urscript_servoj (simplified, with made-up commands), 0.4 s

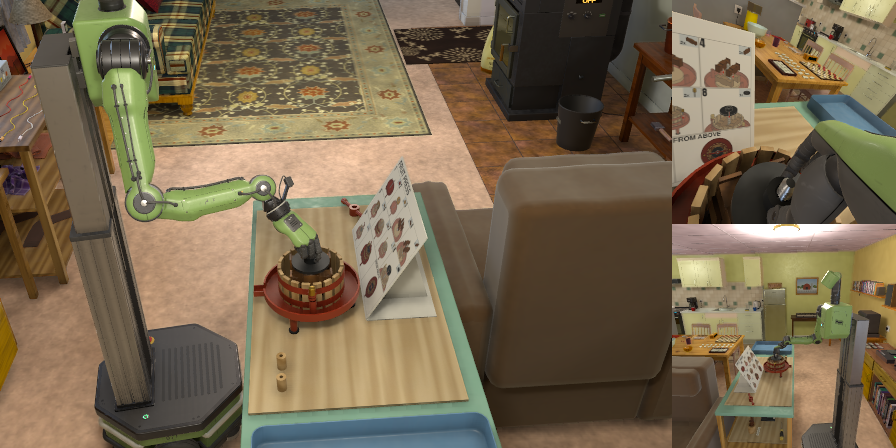R joints -4 30 100 -68 70, 470 -390 186, 18 10 -98, 55 -83 2, 15, tips 14 27 124, 15 69 125, 7 45 62, -10 43 56. Torso joints 929. Base. Camera 263 -1842 1292, 15 81 -57, 98 -20 -1
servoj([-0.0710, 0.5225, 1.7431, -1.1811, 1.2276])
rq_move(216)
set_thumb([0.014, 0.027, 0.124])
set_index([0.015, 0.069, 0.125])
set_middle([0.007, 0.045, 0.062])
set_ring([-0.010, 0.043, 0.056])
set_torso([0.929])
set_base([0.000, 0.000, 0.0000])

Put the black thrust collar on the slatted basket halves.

servoj([-0.0769, 0.5228, 1.7387, -1.1674, 1.2237])
rq_move(254)
set_thumb([0.021, 0.068, 0.104])
set_index([0.023, 0.025, 0.102])
set_base([0.000, 0.000, -0.0001])
